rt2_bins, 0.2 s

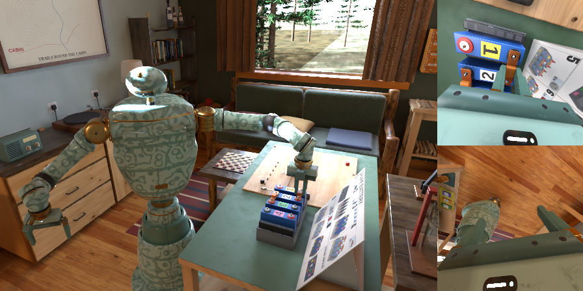R 373 -430 49, -9 0 -100, 0 -100 0, 110. L 484 532 140, 0 0 -100, 66 75 0, 20. Base. Camera 1363 -33 802, -88 23 -41, 26 97 -2

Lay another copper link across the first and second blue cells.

0 128 128 128 128 128 128 0 128 128 128 128 129 128 185 128 128 128
